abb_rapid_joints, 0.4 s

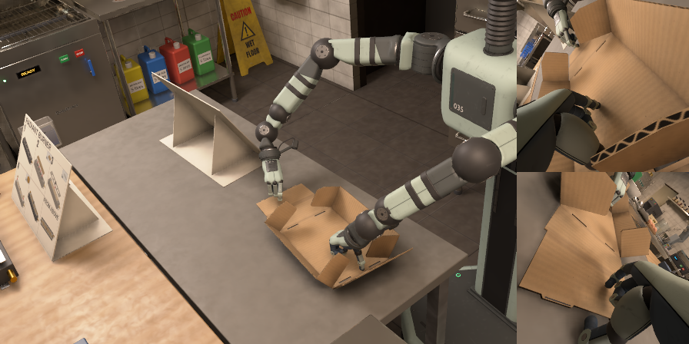R joints 95 51 28 66 -14 -44 -101, 526 -343 2, 7 13 -99, 41 90 15, 29, tips 13 10 91, 13 68 91, 6 36 62, -8 34 55. L joints 99 11 40 79 5 -17 -85, 518 0 10, 0 1 -100, -21 98 1, 61, tips 13 10 102, 13 -90 103, 5 -37 63, -9 -34 56. Torso joints 753. Base. Camera 1105 930 1090, -31 -76 -58, -87 46 -14
T_ROB_R: MoveAbsJ [95.4,50.8,28.5,66.2,-13.7,-43.8,-101.0], vmax, fine, tool0;
T_ROB_R: g_MoveTo 29.1;
T_ROB_R: Set_thumb [12.8,10.5,90.9];
T_ROB_R: Set_index [13.0,68.2,91.3];
T_ROB_R: Set_middle [5.5,36.2,61.9];
T_ROB_R: Set_ring [-8.4,33.8,55.5];
T_ROB_L: MoveAbsJ [99.0,11.1,39.6,79.4,5.1,-17.3,-85.2], vmax, fine, tool0;
T_ROB_L: g_MoveTo 61.1;
T_ROB_L: Set_thumb [12.9,10.2,102.2];
T_ROB_L: Set_index [12.9,-90.3,103.2];
T_ROB_L: Set_middle [5.2,-36.8,62.8];
T_ROB_L: Set_ring [-8.6,-34.0,55.9];
Set_torso [753.3];
Set_base [0.0,0.0,0.0];

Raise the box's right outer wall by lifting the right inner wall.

T_ROB_R: MoveAbsJ [91.7,50.2,32.0,65.0,-16.5,-44.7,-99.9], vmax, fine, tool0;
T_ROB_R: g_MoveTo 30.3;
T_ROB_R: Set_thumb [13.4,9.4,91.3];
T_ROB_R: Set_index [13.0,68.6,91.4];
T_ROB_R: Set_middle [5.5,36.3,61.4];
T_ROB_R: Set_ring [-8.4,33.8,55.3];
T_ROB_L: MoveAbsJ [98.0,10.3,39.3,78.0,5.5,-17.7,-85.0], vmax, fine, tool0;
T_ROB_L: g_MoveTo 45.6;
T_ROB_L: Set_thumb [12.8,5.6,103.3];
T_ROB_L: Set_index [12.8,-92.6,101.5];
T_ROB_L: Set_middle [5.2,-36.8,62.9];
T_ROB_L: Set_ring [-8.6,-33.7,55.4];
Set_torso [752.4];
Set_base [0.0,-0.1,-0.1];
